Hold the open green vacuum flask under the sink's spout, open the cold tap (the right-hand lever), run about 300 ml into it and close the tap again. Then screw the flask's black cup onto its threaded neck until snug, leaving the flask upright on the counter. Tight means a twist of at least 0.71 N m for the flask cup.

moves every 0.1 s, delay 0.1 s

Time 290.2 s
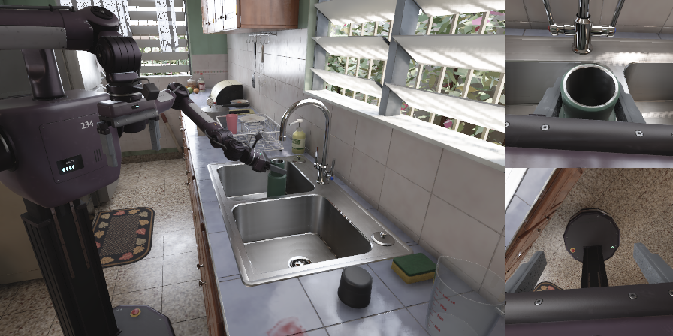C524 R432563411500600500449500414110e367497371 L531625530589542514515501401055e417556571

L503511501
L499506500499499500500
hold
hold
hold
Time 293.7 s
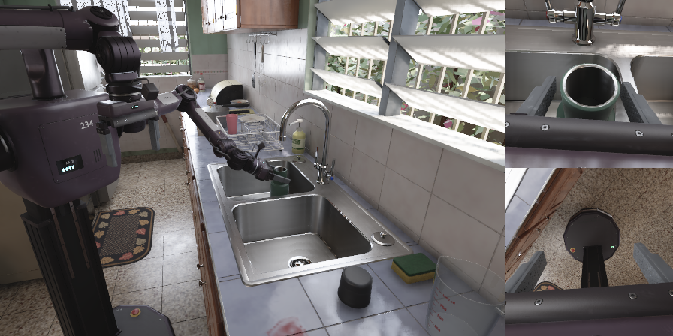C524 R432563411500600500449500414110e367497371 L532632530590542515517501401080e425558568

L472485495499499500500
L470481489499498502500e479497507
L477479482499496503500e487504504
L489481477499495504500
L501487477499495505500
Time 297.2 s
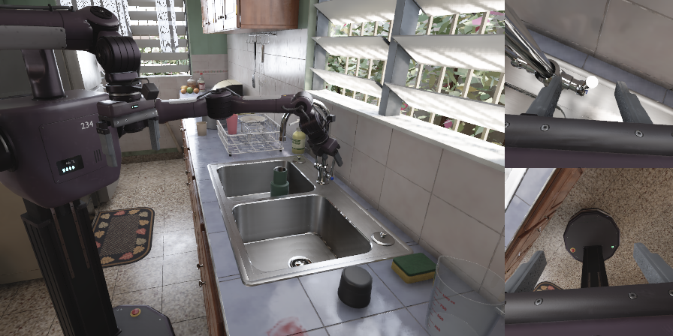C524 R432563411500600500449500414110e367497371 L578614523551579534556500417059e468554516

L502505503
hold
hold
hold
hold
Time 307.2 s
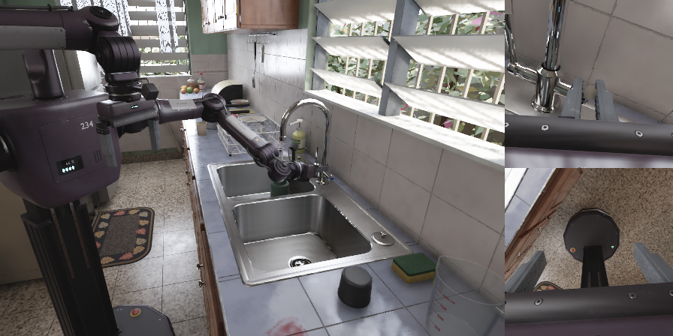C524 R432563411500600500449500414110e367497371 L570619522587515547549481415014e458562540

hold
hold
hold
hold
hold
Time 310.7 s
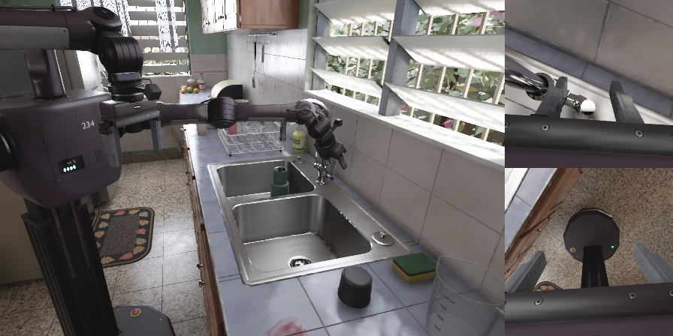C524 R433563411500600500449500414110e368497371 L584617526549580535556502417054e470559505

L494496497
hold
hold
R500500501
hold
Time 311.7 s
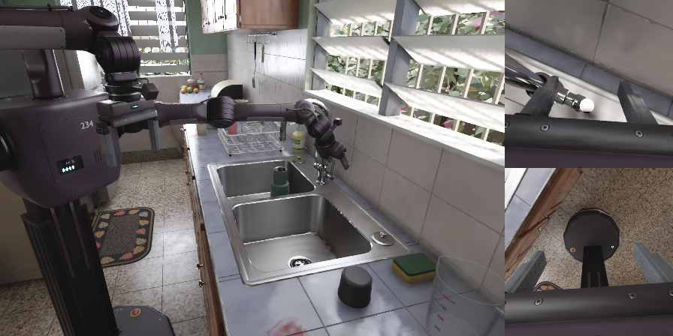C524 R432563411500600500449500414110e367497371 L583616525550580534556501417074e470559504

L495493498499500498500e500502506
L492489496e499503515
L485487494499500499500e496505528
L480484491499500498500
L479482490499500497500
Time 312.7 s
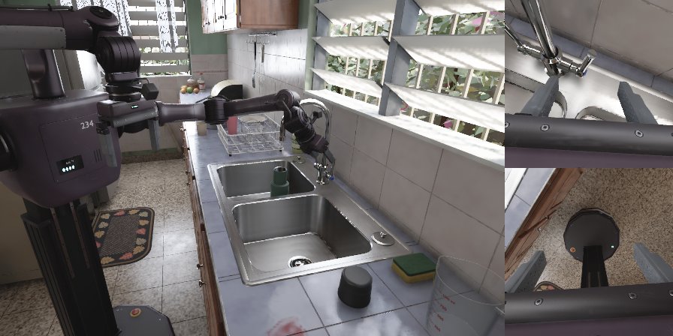C524 R432563411500600500449500414110e367497371 L565606515560573532552495415074e462564533

L454509484504506492500
L452510489504507491500
L452511494504507491500
L454511500504508491500
L457512505504509491500
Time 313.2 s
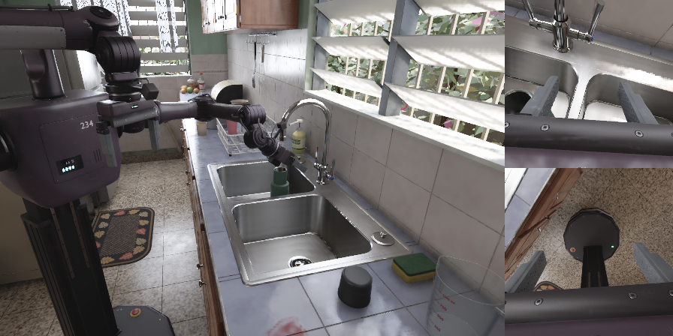C524 R432563411500600500449500414110e367497371 L539612509575559529540494409074e449565551

L463512511503509492500
L472510516502508494500
L478509519501508495500e459474520
L480509521501508495500
L482508523501507494500
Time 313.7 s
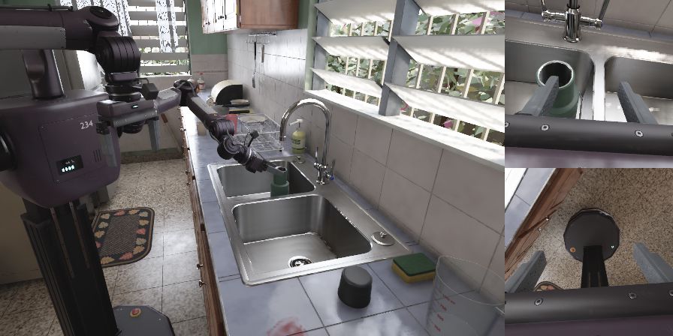C524 R432563411500600500449500414110e367497371 L522619517585548519525494403074e427553567

L483507522501507494500
L487504517501505495500
L492501512501504496500
L496500506
hold
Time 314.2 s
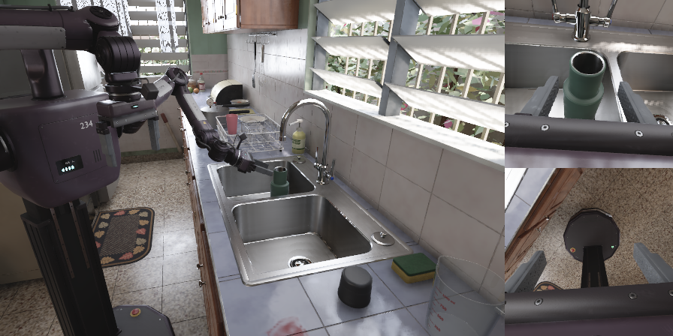C524 R432563411500600500449500414110e367497371 L515623527590541511515495401074e418541568

hold
hold
L508504501501499500504
L520511503502499501500
L531517504502498501500
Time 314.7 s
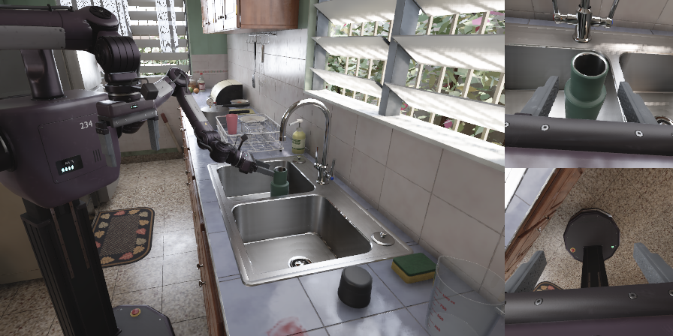C524 R432563411500600500449500414110e367497371 L518624528590541512515496401074e419542568

L536519505503498501500
L528515505
L516507503
L505501501
L499498500500500500500
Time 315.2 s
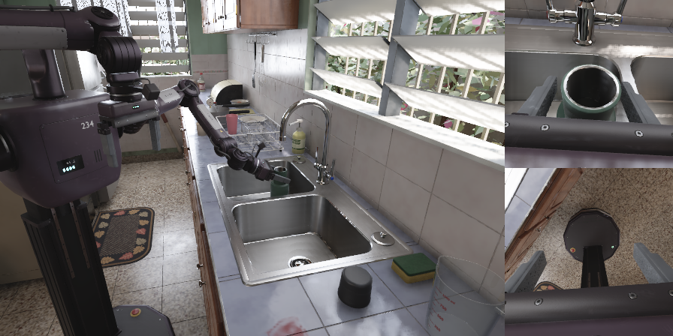C524 R432563411500600500449500414110e367497371 L533632530589542515517500401078e428552566

hold
L499499499
L499500499500500500460
L499499500500500500460
L498499500500500500460
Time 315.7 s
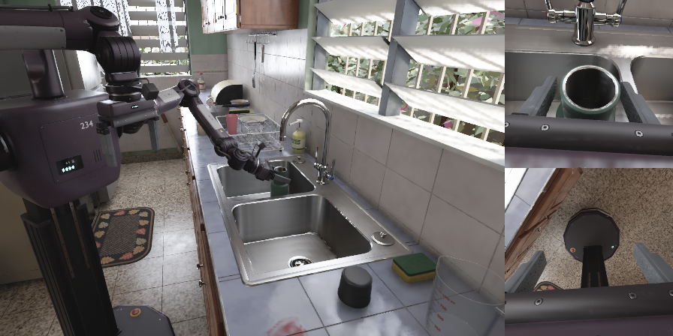C524 R432563411500600500449500414110e367497371 L533632530589542515517500401078e428553566

hold
hold
L499498500500500500460
L499499500500500500490
L499499500500500500490
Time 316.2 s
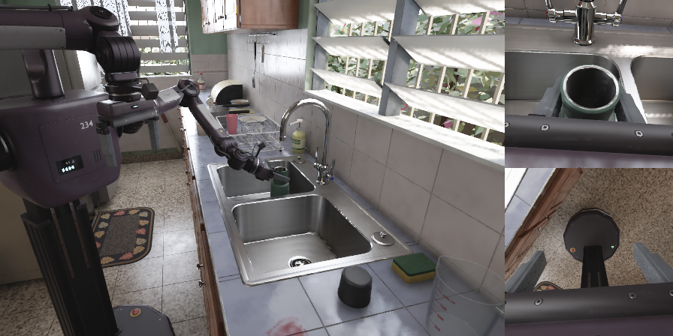C524 R432563411500600500449500414110e367497371 L533632530589542515517500401055e428553566

L499499500500500500490
hold
hold
hold
hold
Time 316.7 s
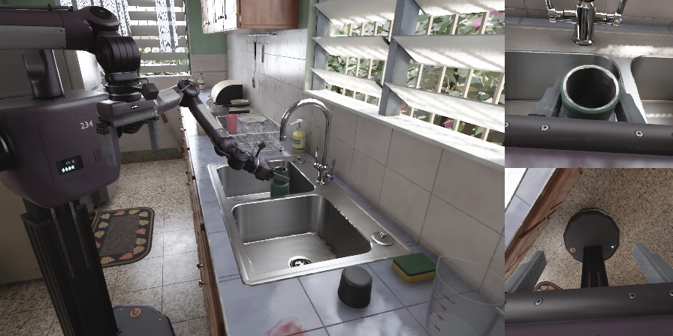C524 R432563411500600500449500414110e367497371 L533632530589542515517499401055e428553566

hold
L499497500
L498495500
L498493500501500499500
L499491499
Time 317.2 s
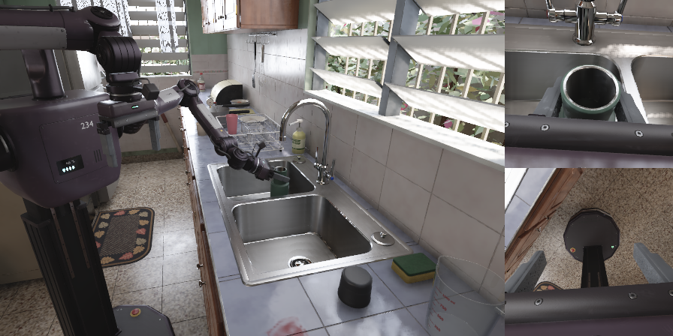C524 R432563411500600500449500414110e367497371 L533632530589543515517500401055e428552566

hold
L498495499
L498495500
hold
hold
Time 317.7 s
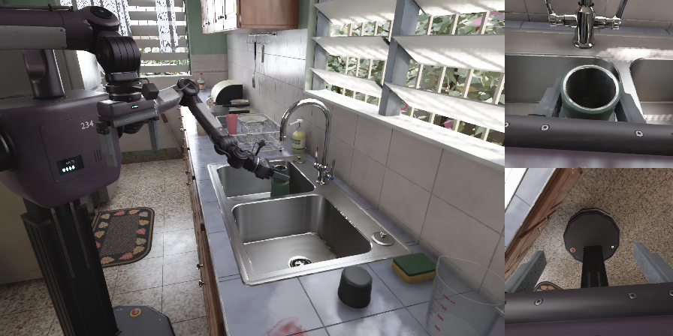C524 R432563411500600500449500414110e367497371 L533630530589542515517500401055e427552566

hold
hold
hold
hold
R497503495499499498500 L497491499
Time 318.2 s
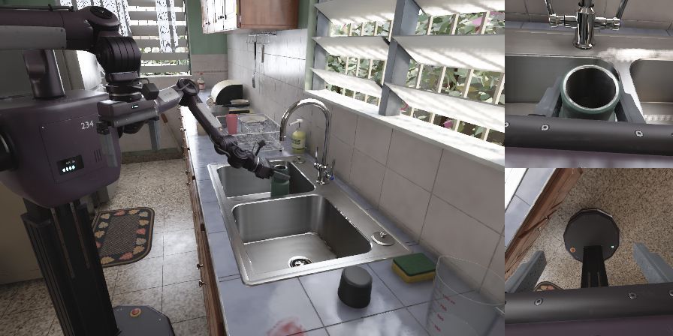C524 R432563411500600500449500414110e367497371 L533630530589542515517500401055e427552566

R497507489499498495500 L495484498500501500500
R496513479498496491500e496516471 L487474496500504500500
R495518471496495488500e494524461 L477467494500506500500
R494522466496494486500e489529457 L468463493500508500500
R493525465495493484500e481531458 L464461492500510500500
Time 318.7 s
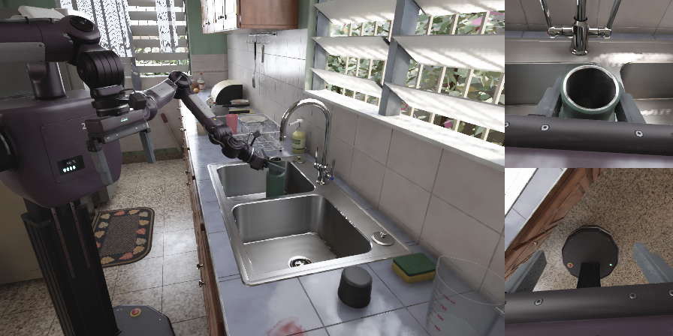C524 R432570401515599496455503411110e364504358 L526619528590543509510500401055e420544568

R493526465494493483500e470525466 L468458494501511500500
R494525465495493484500 L476453496501511499500
R495524465495493484500 L484449499500510499500
R495524465495494484500 L490448498500509500500
R495523465495494484500 L495454491501509500500
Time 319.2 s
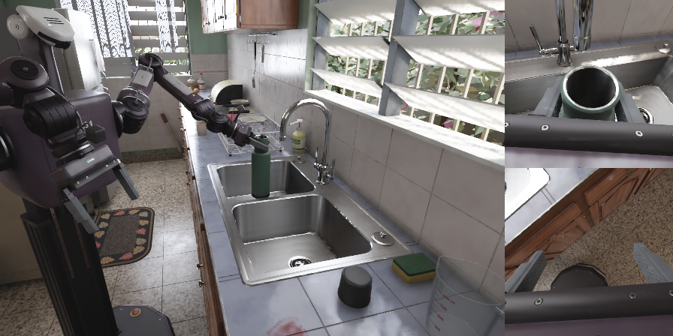C524 R429585381546589491470506405110e346520338 L513595526590543491490499400055e395527567

R495523465495493484500 L499464483501509500500
R495521468495494486500 L503477475500508499500
R495517473496495488500 L505487470500506499500
R497514479497495489500 L505494469500505499500
R497511484497496492500e467536505 L504496476500504499500
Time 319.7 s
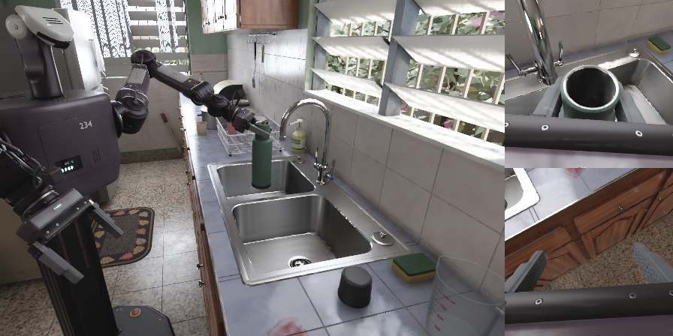C524 R427597364568573491482504402110e320546330 L515581514588543478476500403055e391524565

R497508488498498494500 L502497482499504500500
R497507490498498495500 L501497485500503500500
R497506492498498495500 L501497485500502500500
R497508492499498495500 L502498484500503500500
R498507491499498495500e483505509 L502498485
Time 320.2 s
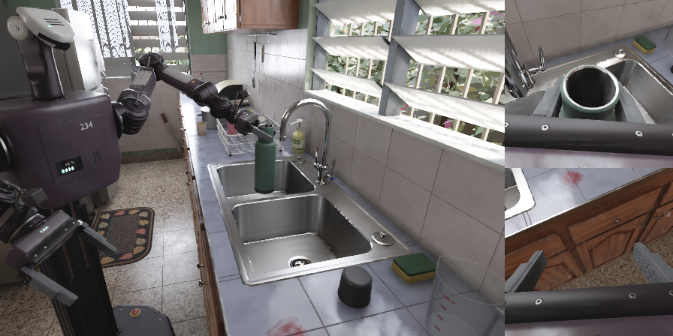C524 R427602358576564492487502401110e305559334 L517581503586543473470500405055e398527566

R499510492499497494500e484502510 L503498480500503500500
R503522495499494491500 L506498464500506500500
R507533499499491488500 L509498451500508500500
R513539507500489487500 L511497445499509499500
R516544513501489487500 L510498445499509500500
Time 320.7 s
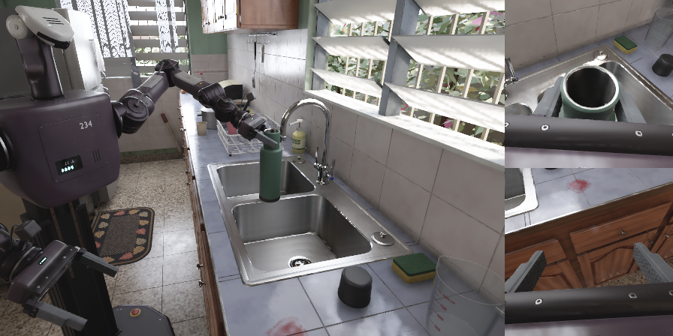C524 R429614356586551500499502400110e297561339 L521581485583543464460501408055e413533567

R516545517501488487500 L506497446499508500500
R515544519501488488500 L501496447499508500500
R513540519501489489500 L494496448499508500500
R510533516501491490500 L488497447499507500500
R507522511500494493500 L484497446499506499500e536549460
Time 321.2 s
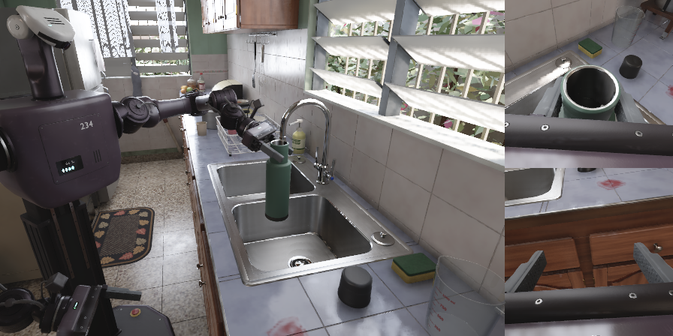C524 R439638365593531520521501402110e316567330 L524581455576543452447501415055e440562559

R504513506500496496500 L482497446499506499500
R501505503 L481498447499507500500
L481498447499507501500
L482498448499506501500
R499499500 L482498448499506500500
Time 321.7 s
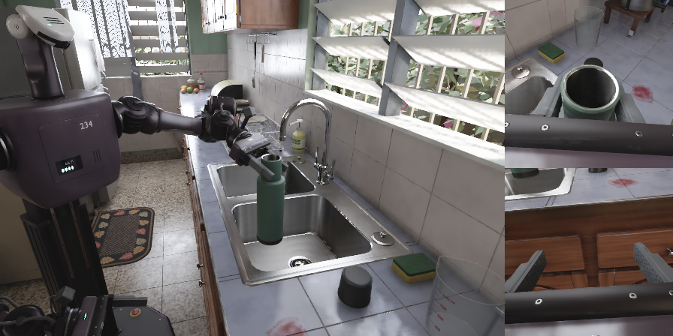C524 R440643367593526525526500403110e325572329 L515581425570543443437500422055e456582536

L483499449500507500500
L483499450500506500500e512505458
R498499501500500499500 L483498450499506500500e509502459
L483498450499506500500e507502460
L483499452500506500500e505499461
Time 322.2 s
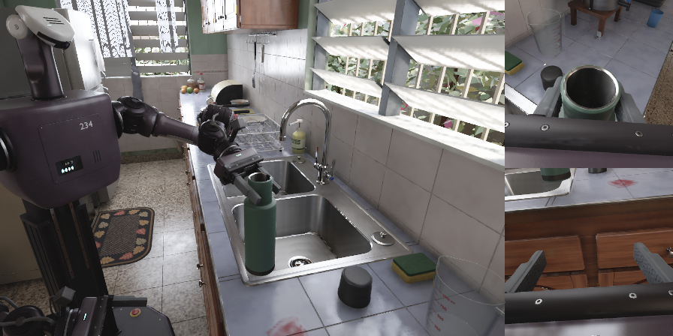C524 R440643367593526525525500403110e325573329 L507582395563542435428500430055e464588512

L485502457500506500500
L488506469499504501500
L492511482499503501500
L496512493
L499511501
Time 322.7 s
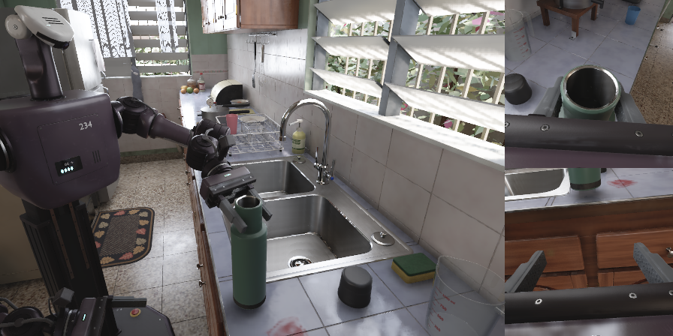C524 R440643367594525525525500403110e325573329 L501586376558542430423500436055e465588497

L500507503
L499503502
L499499502
hold
hold
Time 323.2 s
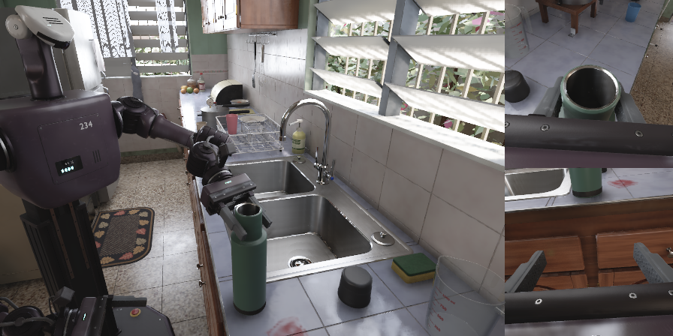C524 R440643367594525525525500403110e325573329 L501590376557542430423500436055e464590498

hold
hold
hold
R499498502
hold
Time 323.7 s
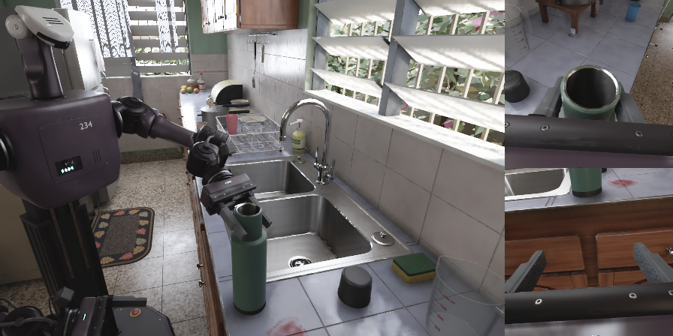C524 R440643367593525525525500403110e325573329 L501590376557542430423500436055e464590499

hold
L499499502501500500540
hold
hold
hold
